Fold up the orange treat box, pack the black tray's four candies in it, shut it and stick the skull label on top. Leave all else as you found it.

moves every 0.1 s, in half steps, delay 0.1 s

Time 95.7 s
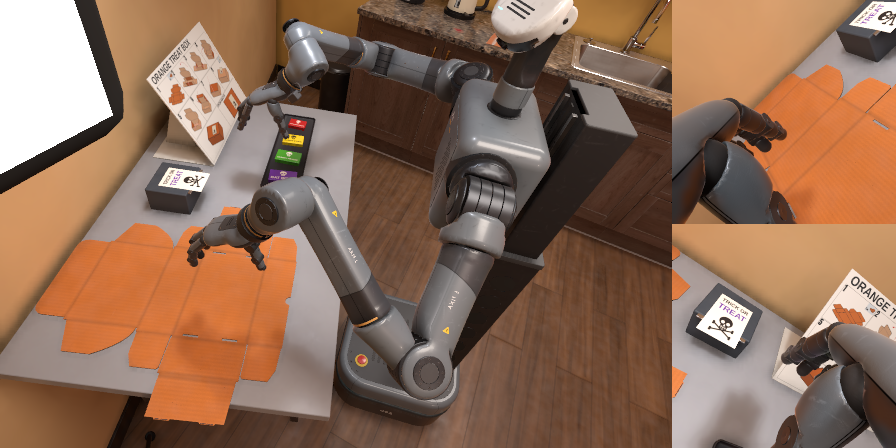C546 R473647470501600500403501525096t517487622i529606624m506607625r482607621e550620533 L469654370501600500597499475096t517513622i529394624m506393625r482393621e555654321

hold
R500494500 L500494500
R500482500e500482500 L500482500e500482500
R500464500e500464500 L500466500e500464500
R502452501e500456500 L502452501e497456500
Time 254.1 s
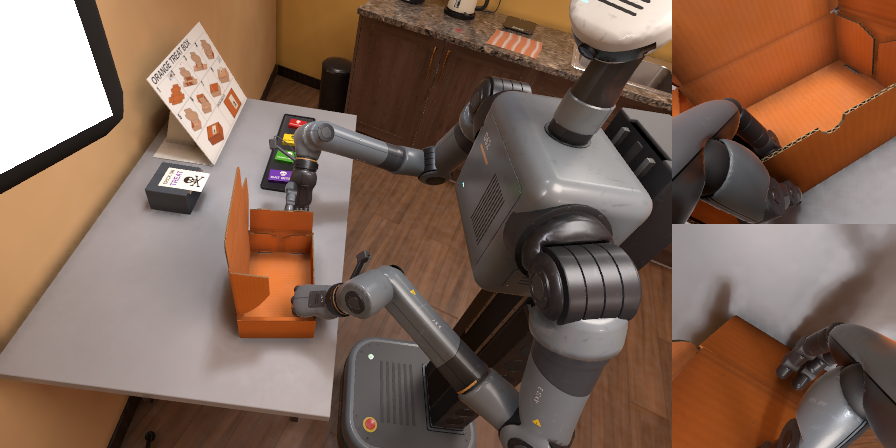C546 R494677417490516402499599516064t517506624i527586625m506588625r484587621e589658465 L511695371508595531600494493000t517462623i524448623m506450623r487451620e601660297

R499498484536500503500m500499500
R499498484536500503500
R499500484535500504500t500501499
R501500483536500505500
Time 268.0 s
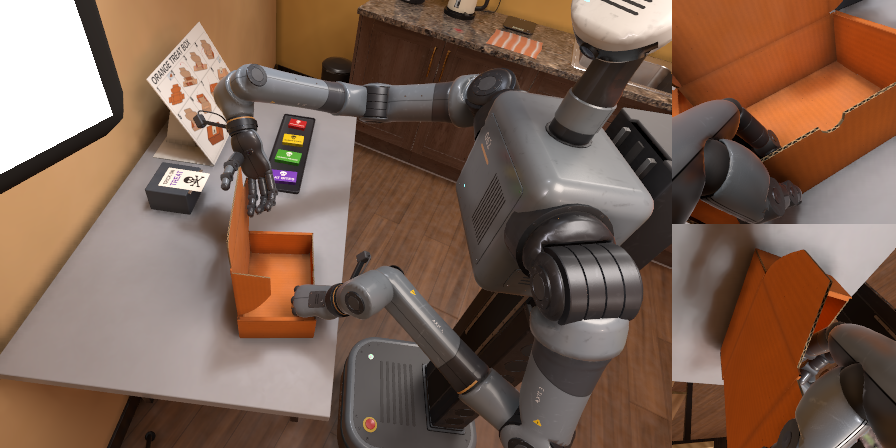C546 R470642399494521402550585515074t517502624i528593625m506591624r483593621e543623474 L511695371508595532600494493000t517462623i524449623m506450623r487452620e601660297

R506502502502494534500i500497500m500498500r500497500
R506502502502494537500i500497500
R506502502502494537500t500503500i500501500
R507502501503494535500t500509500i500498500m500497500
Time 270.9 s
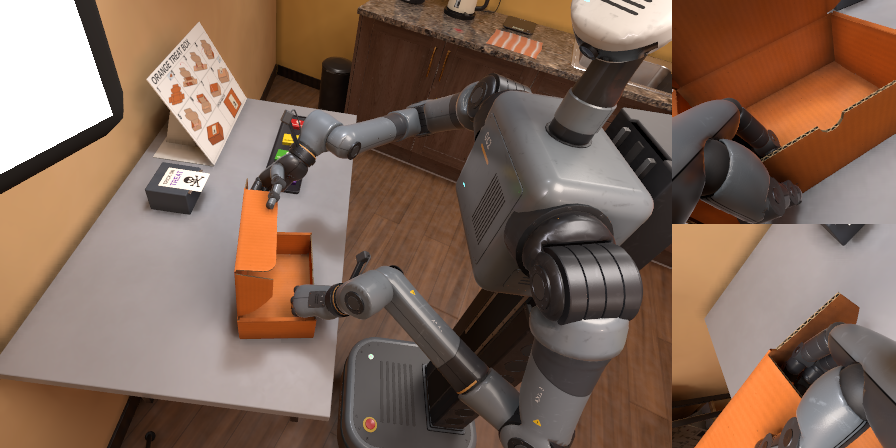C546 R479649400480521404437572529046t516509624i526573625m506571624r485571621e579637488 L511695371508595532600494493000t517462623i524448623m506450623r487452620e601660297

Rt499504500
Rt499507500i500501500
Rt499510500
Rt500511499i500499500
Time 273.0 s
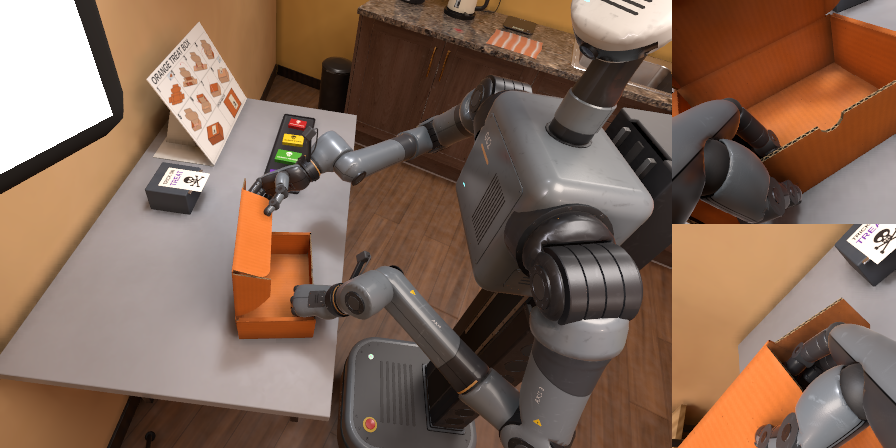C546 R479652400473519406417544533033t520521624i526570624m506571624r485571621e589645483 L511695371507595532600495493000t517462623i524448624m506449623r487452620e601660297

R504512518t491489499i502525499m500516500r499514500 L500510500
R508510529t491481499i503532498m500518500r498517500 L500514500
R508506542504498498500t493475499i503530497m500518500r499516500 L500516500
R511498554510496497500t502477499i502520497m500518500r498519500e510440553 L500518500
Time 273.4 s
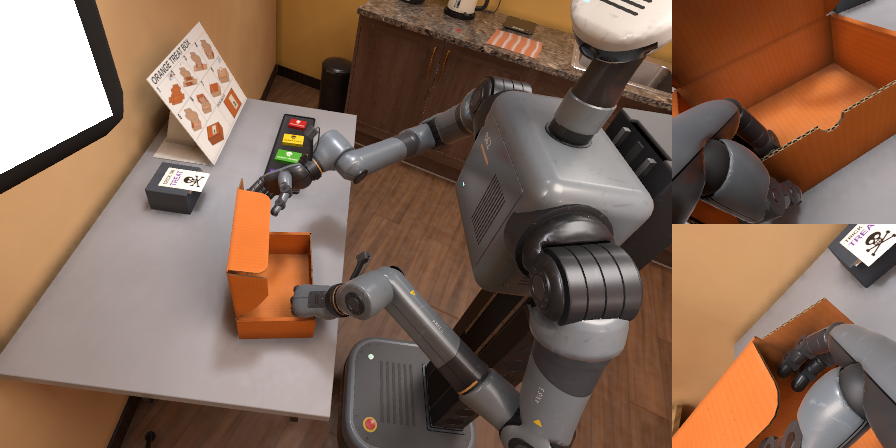C546 R481654405473520406417545534070t511507623i528597623m506590625r484589621e593641487 L511695371507594532600495493000t517462623i524448623m506450623r487452620e601660297

R512498570516494492500t506484498i501512497m500514500r499512500 L498520499
R511498587521492489500t507494499r499507500
R509498593525490487500i500502499r500504500
R508498595528488486500i500497502
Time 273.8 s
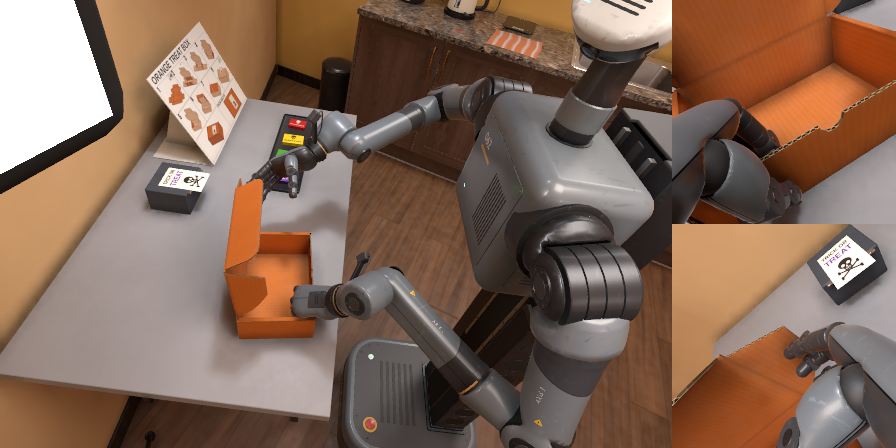C546 R484654422479534408418545536096t516488622i530613620m506607625r482604621e594618502 L511695371507594532600495493000t517462623i524448623m506450623r487452620e601660297

R499498583526482492500i499494503
R487500566524476498500i499494503 L500520500
R475504549522468507500
R466506534520460513500i500498501
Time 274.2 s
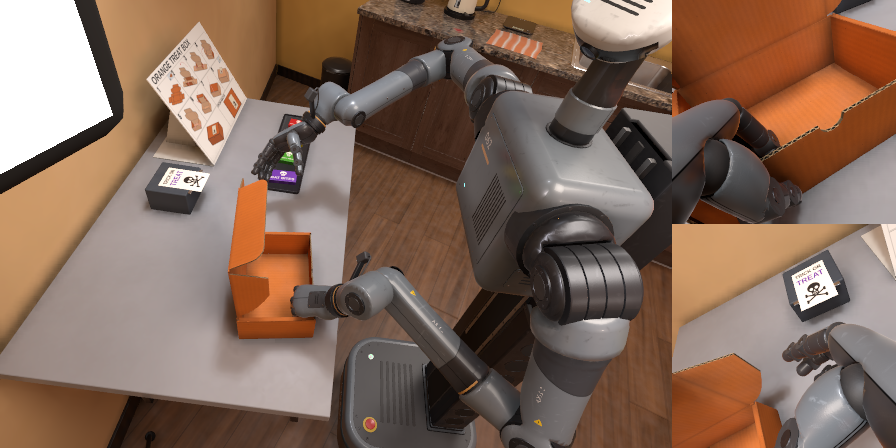C546 R485654439493552415415541532096t517487622i529608623m506607625r482607621e590599506 L511695371507594532600496493000t517462623i524448623m506450623r487452620e601660297

R462506523518456516500
R462506516515458517500
R467512510504462518500
R469520504488470519500
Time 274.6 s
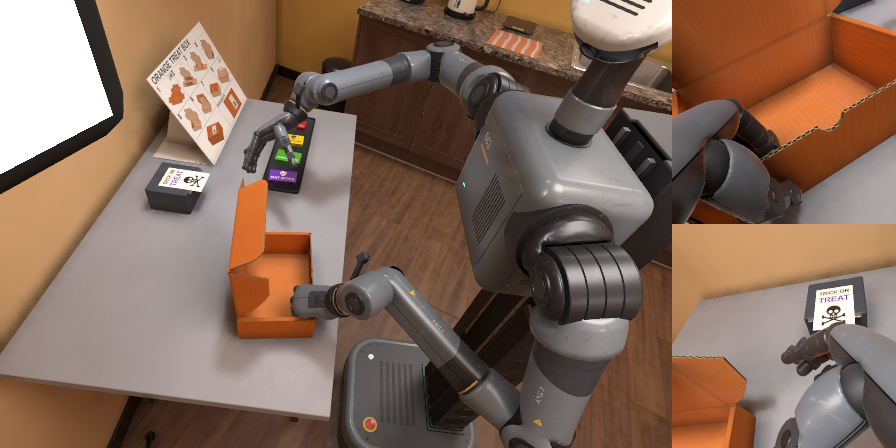C546 R478655444512561422404528506096t517488622i529606623m506607625r482607621e581609503 L511695371507594532600495493000t517462623i524448623m506450623r487452620e601660297

R474530495474478518500
R477534487464482517500
R478538486458484515500
R478538486459486514500
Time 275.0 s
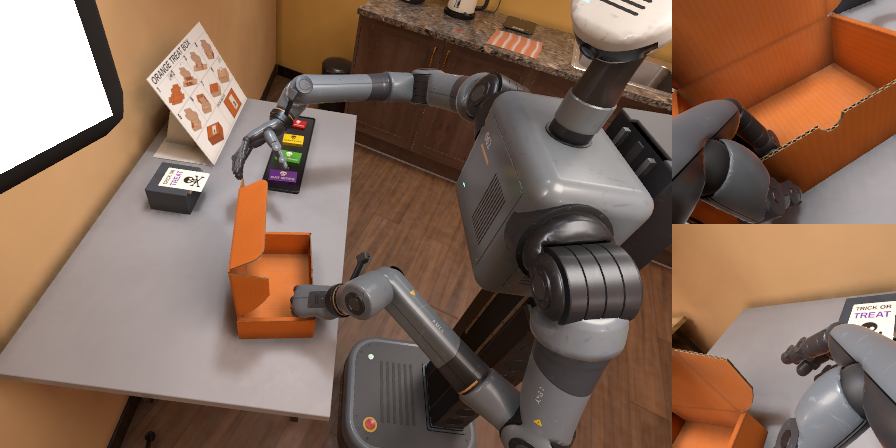C546 R473661442519545413402513485096t517488622i529606623m506607625r482607621e575627494 L511695371507594532600495493000t517462623i524448623m506450623r487452620e601660297

R483530487466490512500
R489522489475494509500
R492512494486496505500
hold
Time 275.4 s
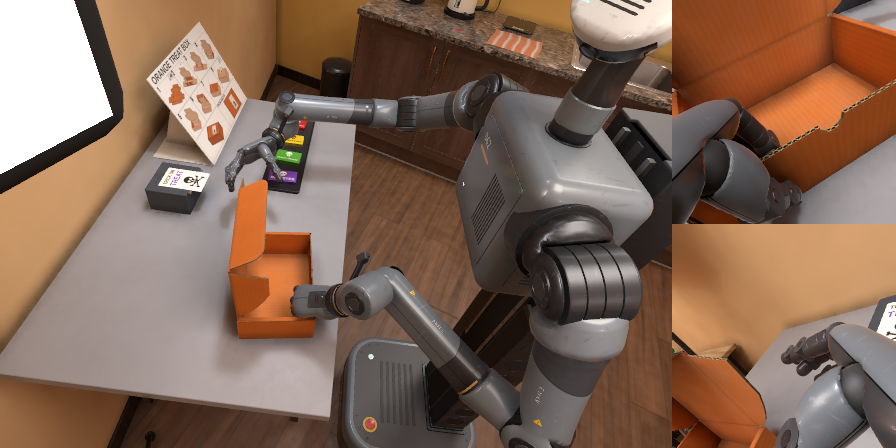C546 R471666439522525406403500477096t517488622i529606623m506607625r482607621e569636485 L511695371507594532600495493000t517462623i524448623m506450623r487452620e601660297

hold
hold
hold
hold
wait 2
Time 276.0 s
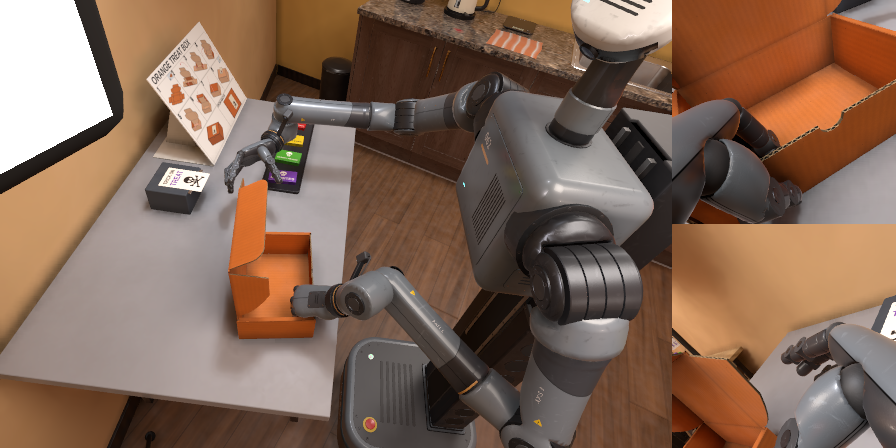C546 R471666439523524406403500476096t517488622i529606623m506607625r482607621e569636485 L511695371507594532600495493000t517462623i524448623m506450623r487452620e601660297

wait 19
R495502486 L500522500
R495502471 L500524500
R500504454 L500526500
R505504441
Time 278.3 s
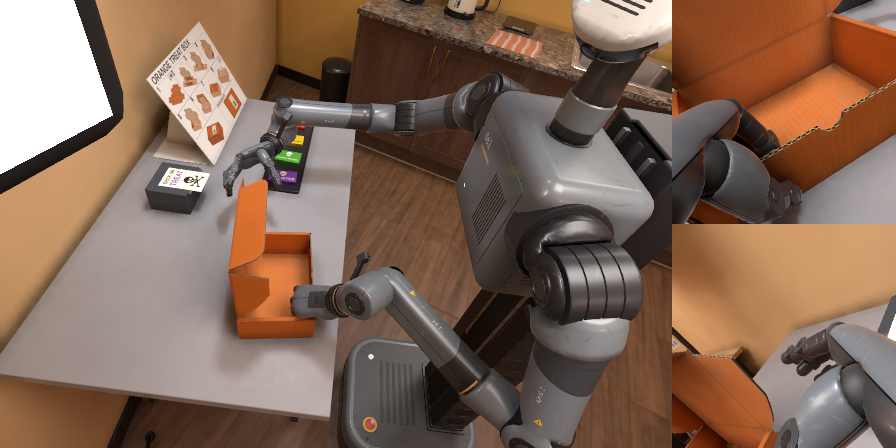C546 R471666433523524406403499476096t517488622i529606623m506607625r482607621e570637484 L511695371506594532600496493000t517462623i524448623m506450623r487452620e601660297

R509502436e514506501
R515502441500502500500e519504505
R532504459500510500500e546504515
R550504478500516500500e570502527
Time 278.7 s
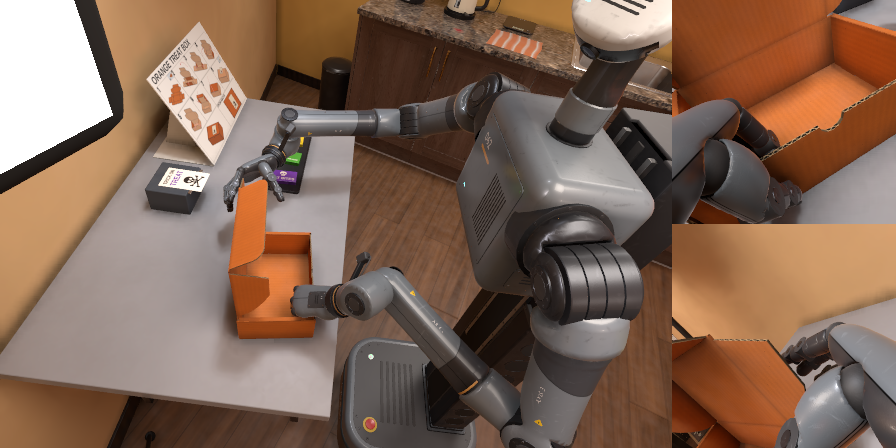C546 R475666421520525405402499479096t517488622i529606623m506607625r482607621e576639485 L511696371507594533600496493000t517462623i524449623m506450623r487452620e601660297

R561502489500518500500e582494531
R565502495498516499500e582488528
R566502493498512499500
R561504486500508500500
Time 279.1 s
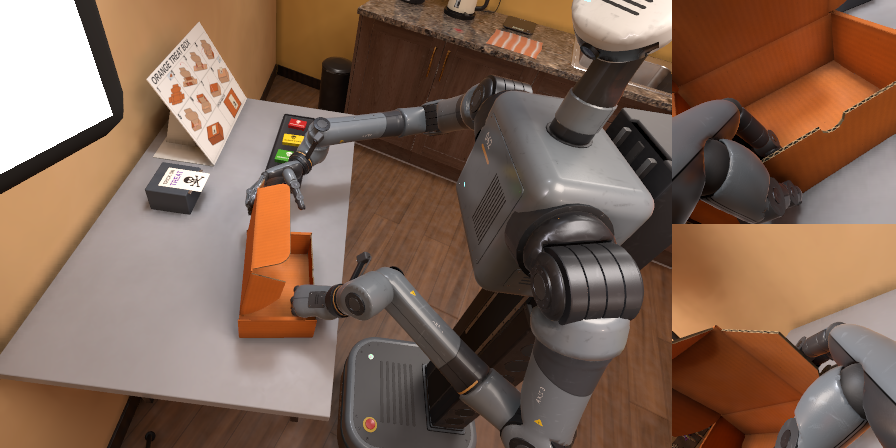C546 R490665419507525403400499492096t517488622i529607623m506609624r482609621e594636492 L511696372507594532600496493000t517462623i524449623m506450623r487452620e601660297

R540506471 L498526499
R518506453m500497501r500497501
R494504440m500496501
R476504433i500496502m500496501
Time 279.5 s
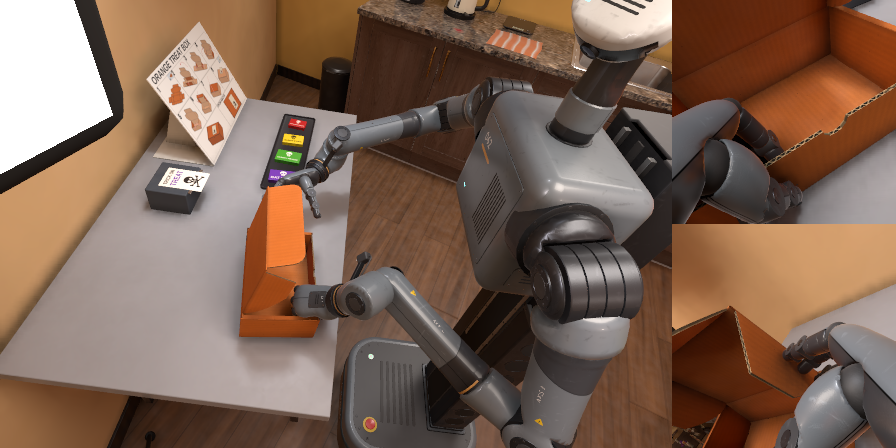C546 R495666411504525403400499495096t517487622i530611621m506608625r482607621e597635493 L510696371506595532600496493000t517462623i524449623m506450623r487453620e601660297

R468502440i499493503m500498500
R465500450i499492503m500500499e443502492
R463500469i499495502m500501500e452502491
R463502486e463504489
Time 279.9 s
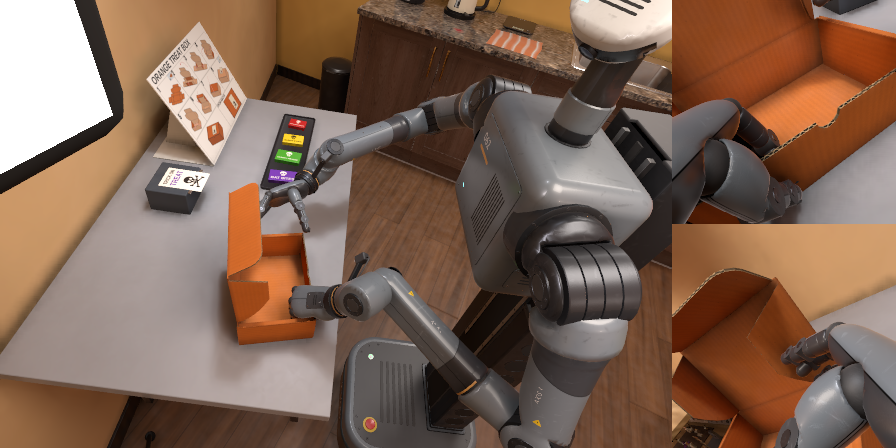C546 R488666401506524403400499493096t517487622i529602625m506606624r482607622e586636491 L510696371506594533600496493000t518462623i524447624m506450623r487453619e601660297

R465502493e469504488
R466500494i500502499e473504489
R471502495i500503499m500503499e477504490
R478502496i500504499m500504499r500502499e482502494
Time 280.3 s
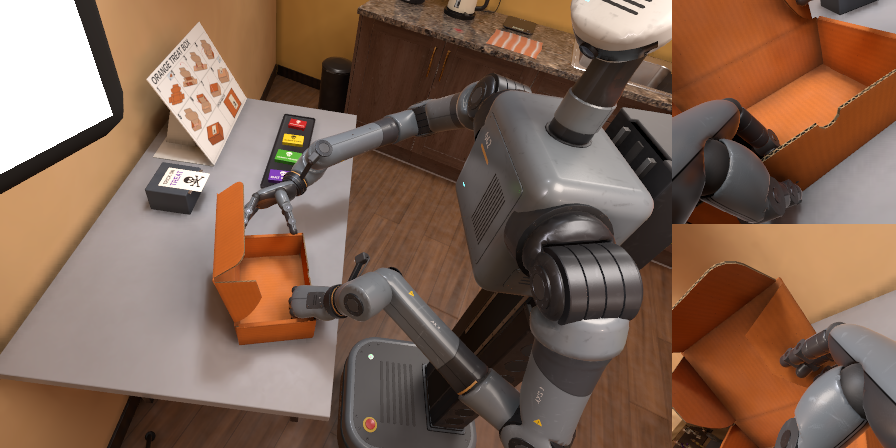C546 R481666399507525403400499493096t517488622i529602625m506605625r482605622e580637488 L510696371506594533600496493000t518461623i524447624m506450623r487453620e601660297

Re491500498
R494500501m500504499r500504498
Rm500504499
Rm500504499r500504499
Rm500504499r500504499
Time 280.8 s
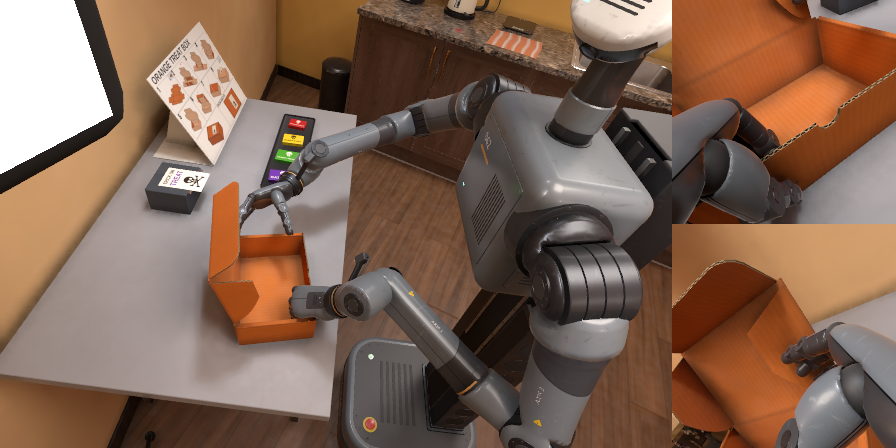C546 R481666399507525403400499493096t517488622i529606623m506606625r482606621e579637488 L510696371506594533600496493000t518461623i524447624m506450623r487453620e601660297

Rm500504499
Rr500504499
hold
Rr500504499
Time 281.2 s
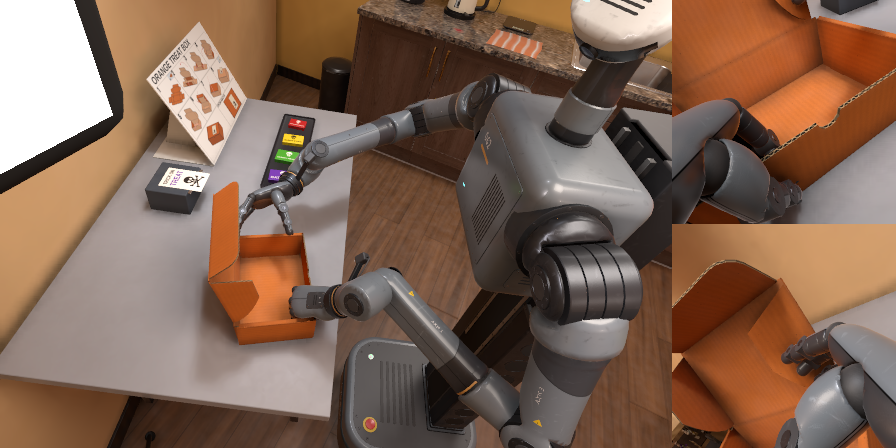C546 R481666399507525403400499493096t517488622i529606623m506607624r482606621e579637488 L510696371506594533600496493000t518461623i524447624m506450623r487453620e601660297

Rm500503500
Rr500504499
hold
Rm500502500
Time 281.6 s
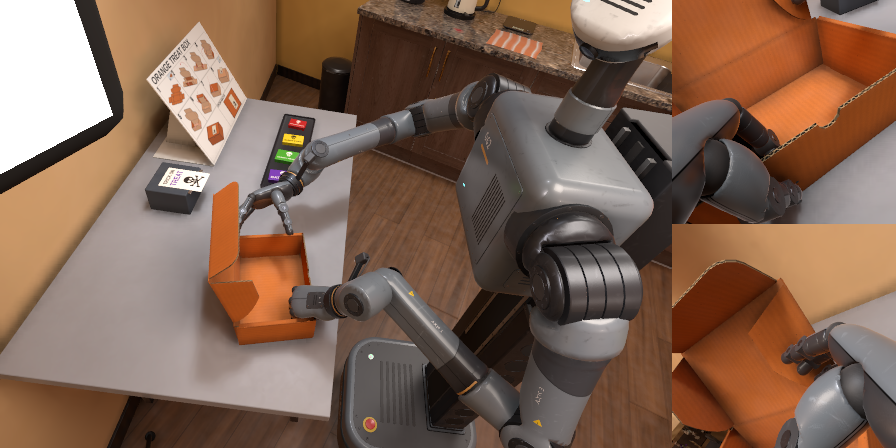C546 R481666399507525403400499493096t517487622i529606623m506608625r482607621e579637488 L510696371506594533600496493000t518461623i524447624m506450623r487453620e601660297

Rm500501500
hold
hold
Rm500500499
hold
hold
R496502502
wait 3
Rm500500501
hold
Rr500504498
hold
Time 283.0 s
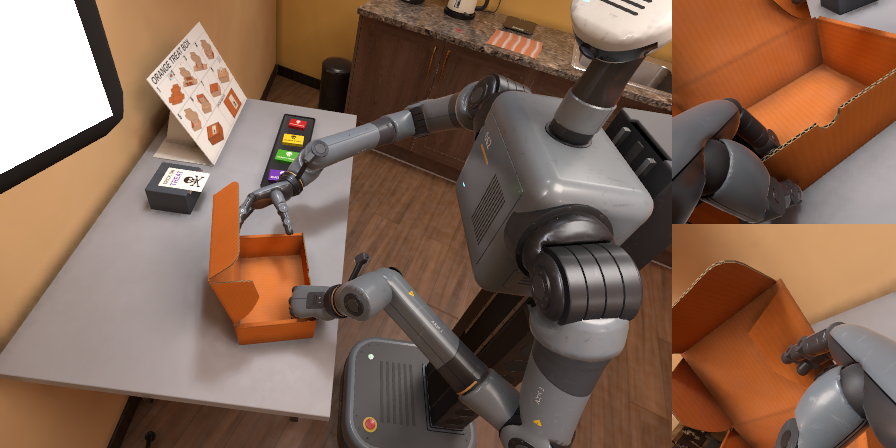C546 R480666399507525403400499493096t517487622i529606623m506608625r482607621e579637488 L510696371506594533600496493000t518461623i524447624m506450623r487453620e601660297

Rm500499500
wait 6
Rr500505499
hold
hold
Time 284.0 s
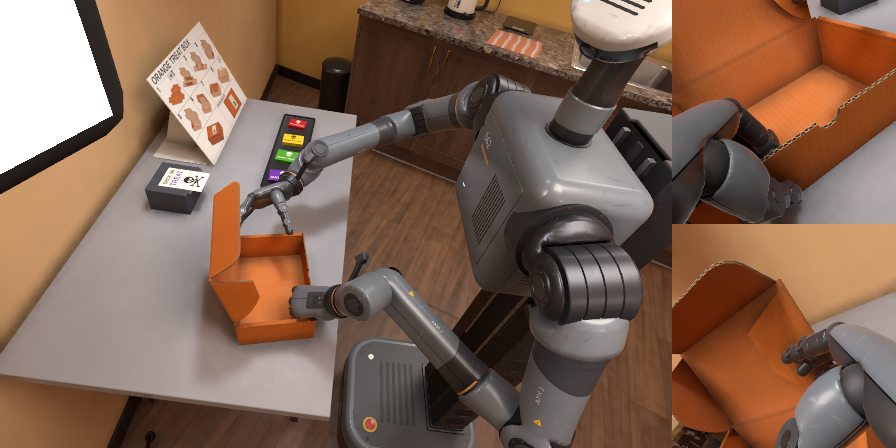C546 R480666399507525403400499493096t517487622i529606623m506607625r482607621e579637488 L510696371506594533600496493000t518461623i524447624m506450623r487453620e601660297

hold
hold
hold
hold
hold
hold
hold
hold
hold
Rr500504499
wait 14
Rr500504498
hold
hold
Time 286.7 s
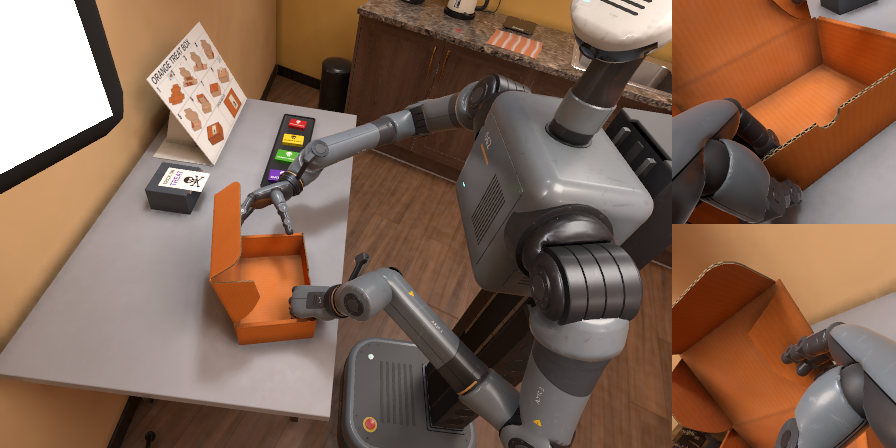C546 R480666399507525403400499493096t517487622i529606623m506606624r482607621e579637488 L510696371506594533600496493000t518461623i524447624m506450623r487453620e601660297

hold
hold
Rm500501499
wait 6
Rr500504499
Rm500502500
hold
hold
Rm500501500
Rr500503500 L497502500500500500500
hold
hold
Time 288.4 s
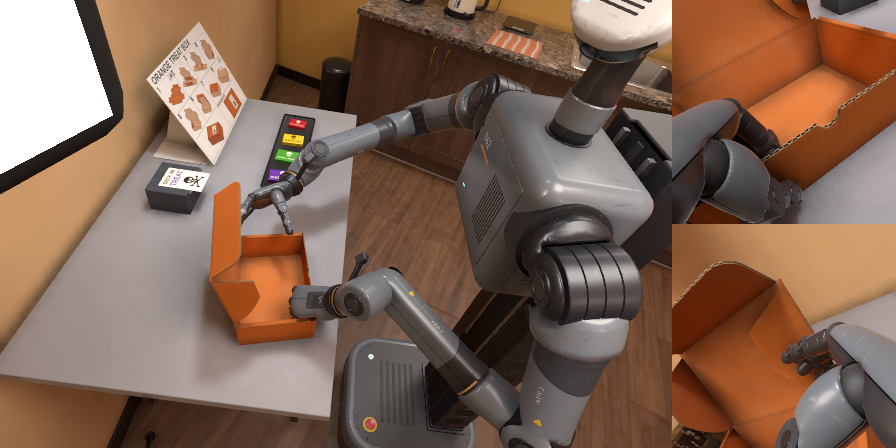C546 R480666399507525403400499493096t517487622i529606623m506608624r482608621e579637488 L509695371505594533600497494000t518462623i524447624m506450623r487454619e601660297

Rm500499500
hold
L500500500500500500500
Rr500502498
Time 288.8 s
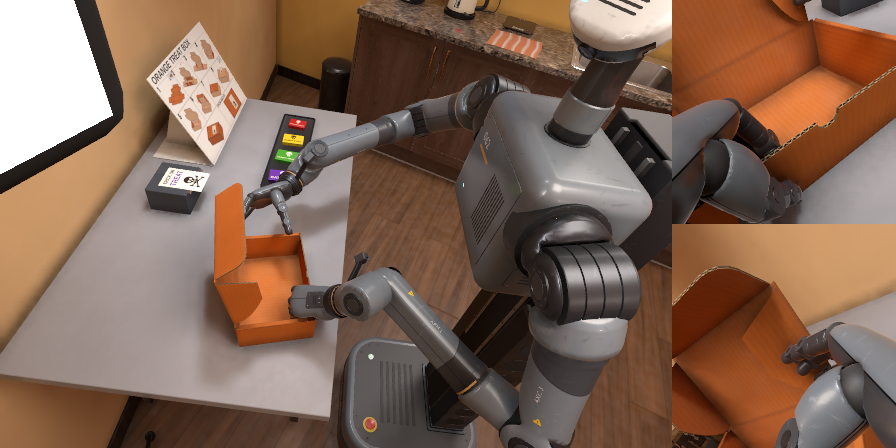C546 R480666399506525403400499493096t517487622i529606623m506607624r482608622e579637488 L509695371505594533600497494000t518461623i524447624m506450623r487454619e602660297

hold
hold
R512500501t500511502i499492501m500495500r500496500 L504514501498502496500t502478491i499512495m500505498r500501500
R527500508t500516502i499486501m500490500r501489501 L512524501498502493500t500496499i500502500m500501500r500501500
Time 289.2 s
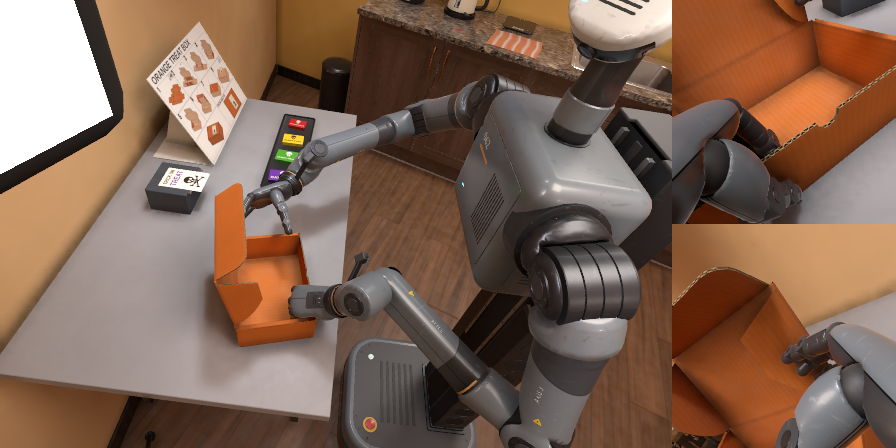C546 R480666399506525403400499493096t517487622i529606623m506607624r482608620e580637489 L509695371505594533600497494000t518461623i524447624m506450623r487454619e601660298

R547502518t500517501i499485501m500488500r501486501 Lt500501500i500499500m500499500r500499500
R560502531t500511500i499489500m500488500r501487500 L509520502t500502500i500499500m500498500r500498500
R562502551t500504500i500495500m500489500r501489500 L502508501i500499499m500498499r500496500
R557500570t500502500i500497500m500495500r500495500 L503504500t499502500i500498500m500497500r500495501
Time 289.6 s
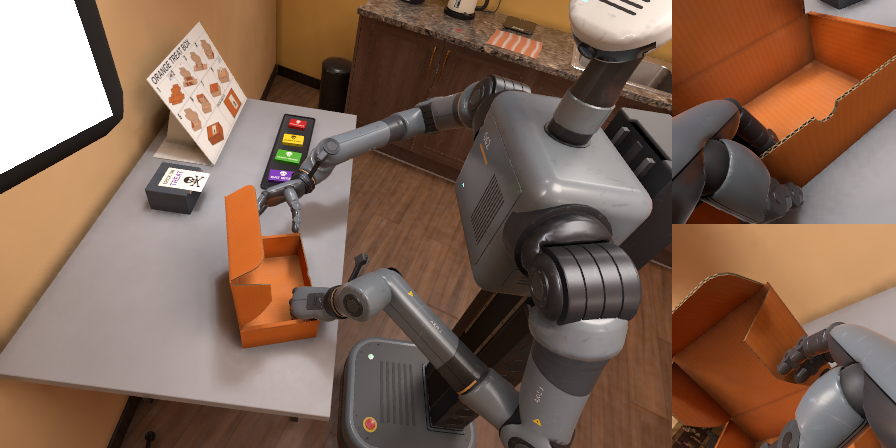C546 R491666405506525403400499494068t517506624i527589625m506593624r483593621e593635492 L510697371507594532600494493001t518464623i524444624m506448623r487454619e601660298

R545500585t500502500i500499500m500501500r500496500 L503500500t499507500i501492500m500490501r499488502
R532500590503496500500t500501500i500499500m500498500e549486508 L502498501t499512500i501485500m500486501r498475502
R510500581513492500500r500498500e515470519 L500496500t499516500i502480499m500485501r497467502
R491500567524490498500 L497494500t500518500i502481500m500484501r497465499
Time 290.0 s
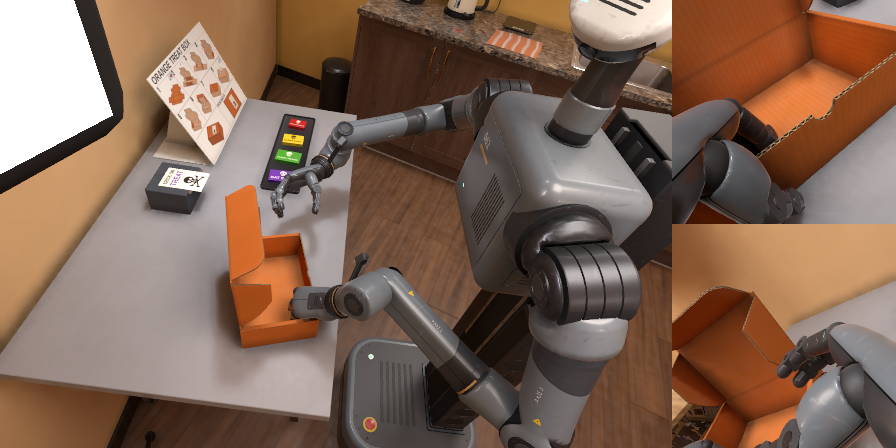C546 R501666423507528404400500492065t517507624i527587625m506589625r484588621e604631495 L511697372508595532600494493020t517472624i525434624m506437624r486440619e602660298

R475500552535486497500 L497488498500498500500t500517500i502484501m500483501r498473499
R466500537542482497500 L497478498500496500500i501491501m500484500r498477497
R461498531547480498500 L495464496500490500500r500497501
R462498529550480498500 L495450494498486499500r501506502
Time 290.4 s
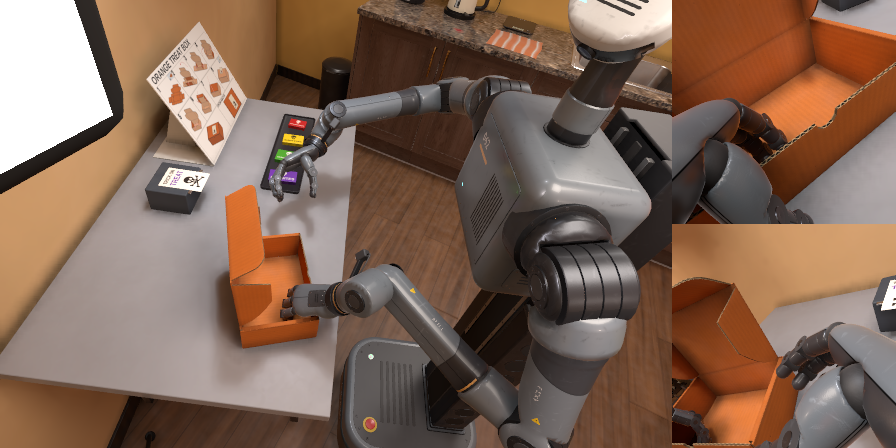C546 R495667434519552417402505481064t517507624i527587625m506587625r484587621e593620501 L510693371507595532600494496057t517490624i527415625m506418625r483405618e602661299

R464498530550482498500 L495442494498484499500r501510503
R464500530550484498500 L495440494500484500500
R468502531545492497500 L497446488498486499500r500503501
R474504533538506497500 L500456477498488496500
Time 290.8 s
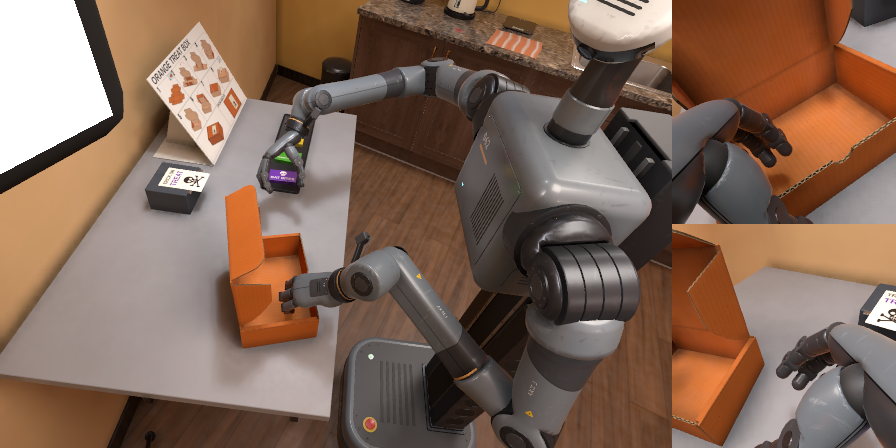C546 R488668442530578445405517472064t517507624i527587625m506587625r484587621e580612502 L509680370503595532599494508060t517492624i527415625m506415624r484414621e600662304

R486508535531522496500 L504470462r500501500
R496512535524536496500 L508482451501498496500
R500512536518544496500 L511488443501500493500
R500512536517548498500 L509490439501500493500e516486469
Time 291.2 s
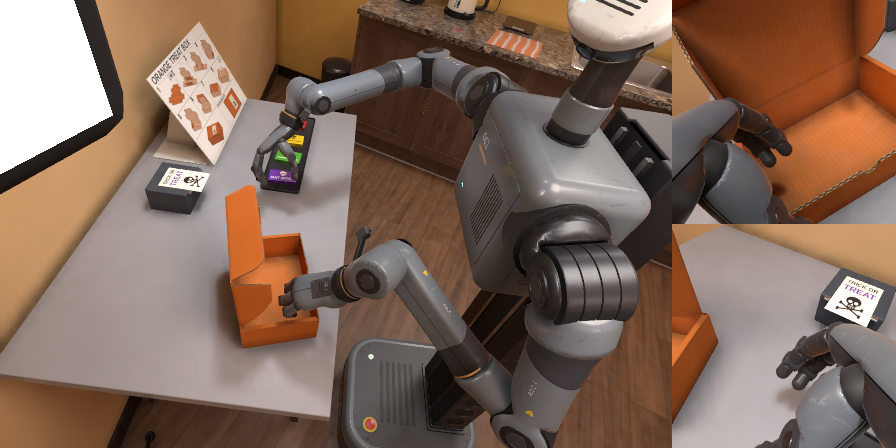C546 R485670451524587457403525496064t517507624i527587625m506587625r484587621e582607503 L510674361505595532599490512060t517492624i527415625m506415624r484415621e602661301

R499514534515546497500 L507492442501500493500e518488476
R497514533515546497500 L507494445501502493500e533504538
R499516534515546497500 L506494444502502494500e540520615
R499514537515548497500 L503494444505502494500e523518634
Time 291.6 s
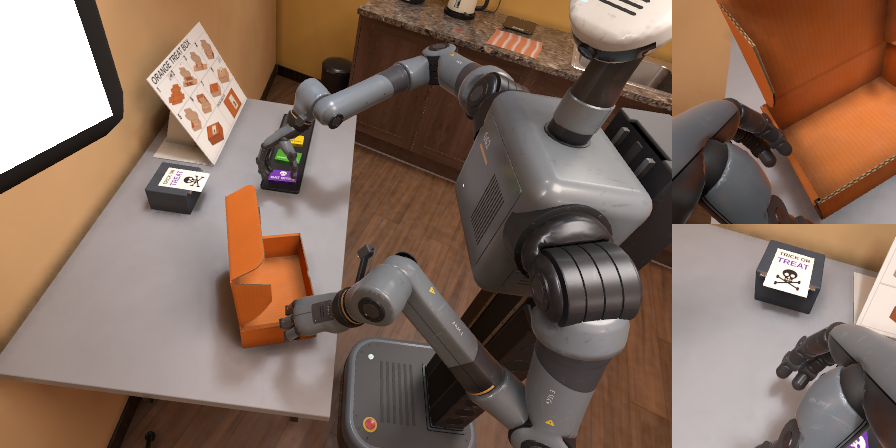C546 R484673459512592462409526533064t517507624i527587625m506587625r484587621e584607504 L512672348510594533598485511060t517492624i527415625m506415624r484415621e609662309

R501514538516550495500 L496498446512506491500e493510575
R497514536516550495500 L486502449517510491500e472506501
R496516532516548495500 L478502450522510492500e464506462
R497516533518550493500 L474500452526510492500e462502451
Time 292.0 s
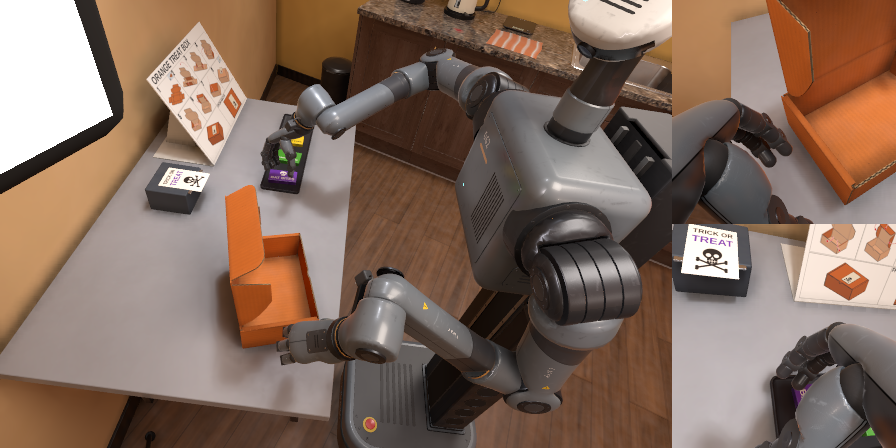C546 R484676468502596471429522567064t517507624i527587625m506587625r484587621e582611502 L510671337518589543597478504060t517492624i527415625m506415624r484415621e605663315

R497514536518550493500 L476498456528512494500e464498449
R498514539518550496500 L475498458528512494500e465496447
R498516539516548495500 L475500458526512492500e462496458
R497516536516548495500 L476502456526512492500
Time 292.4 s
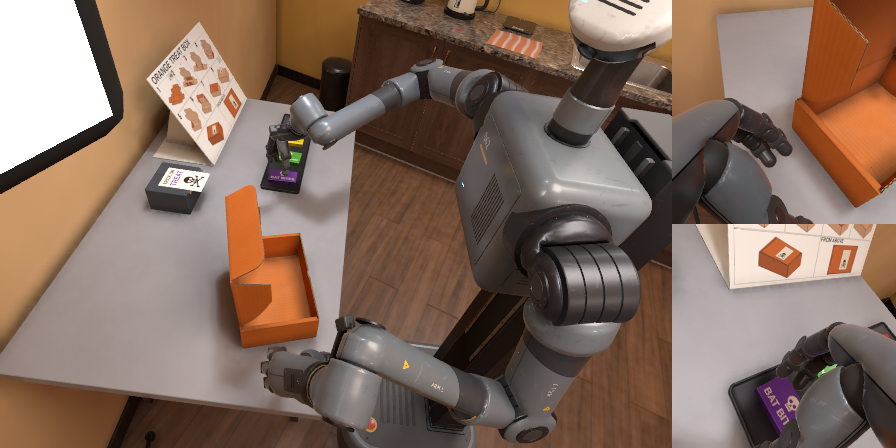C546 R483680476497599484460514591064t517507624i527587625m506587625r484587621e576618499 L505671327528577558596473490060t517492624i527415625m506415624r484415621e596663304

R497516533518548493500 L476502456526510492500e459494471
R496514532515546494500 L478502460525510494500e466488459
R496512528512536497500 L482500468521508496500e475486458
R499508517510524497500 L489500479514504495500e484488468
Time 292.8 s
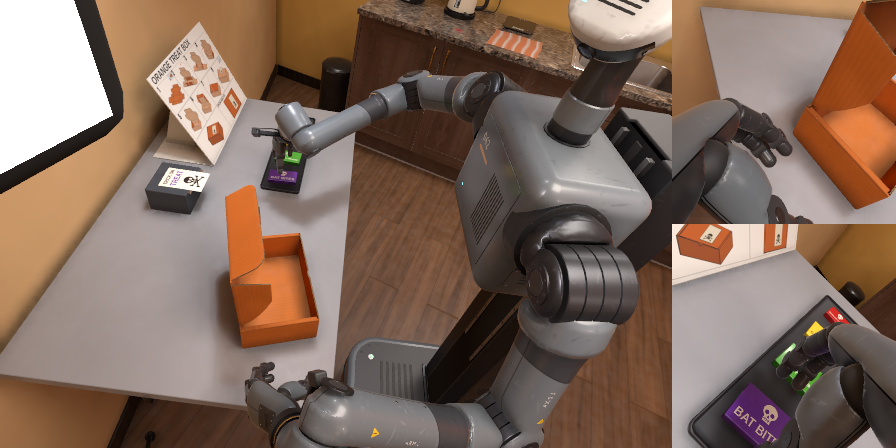C546 R482683484497600497494503600064t517507624i527587625m506587625r484587621e569623494 L500671318537562569593471477060t517492624i527415625m506415624r484415621e588661296

R501504508504514498500 L496498489507502498500e492494481
hold
L500500500
R500500500
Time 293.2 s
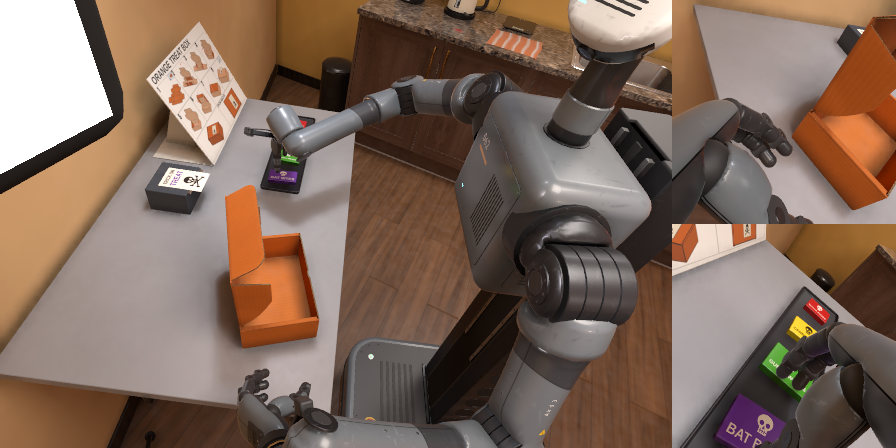C546 R482683486498600500503500600064t517507624i527587625m506587625r484587621e567624492 L499670316539558571592471474060t517492624i527415625m506415624r484415621e587660294

hold
hold
hold
R504498501
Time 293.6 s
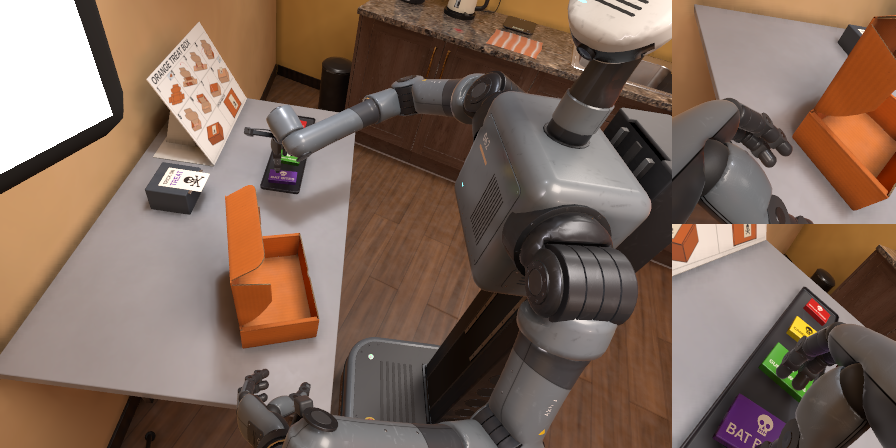C546 R482683486498600500503500600064t517507624i527587625m506587625r484587621e567624492 L498670316539558571592471474060t517492624i527415625m506415624r484415621e587660294

hold
hold
hold
R503512502501498498500
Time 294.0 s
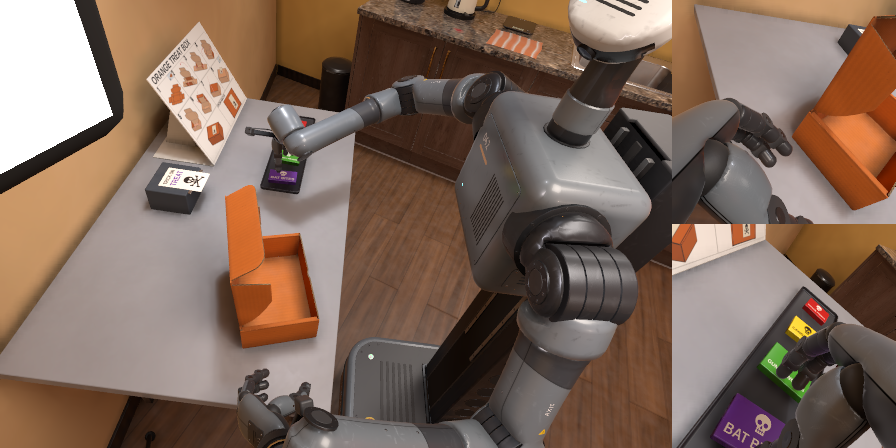C546 R483683486498600500503500600064t517507624i527587625m506587625r484587621e567624493 L499670316539558571592471474060t517492624i527415625m506415624r484415621e587660294

R506524505501494498500
R509536507500494500500
R509544507499494502500
R505546504
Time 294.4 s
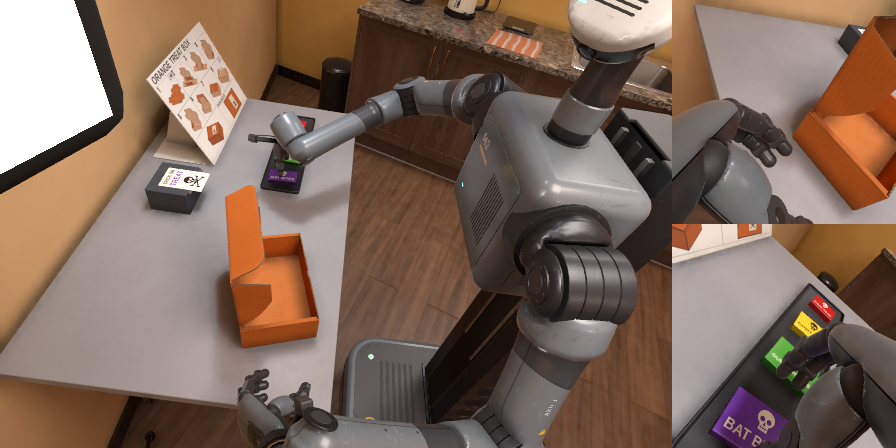C546 R485691487499600500499500600064t517507624i527587625m506587625r484587621e570626493 L499670316539558571592471474060t517492624i527415625m506415624r484415621e587660294

R502540501
R500530500e496506495
R500520500
R500510500
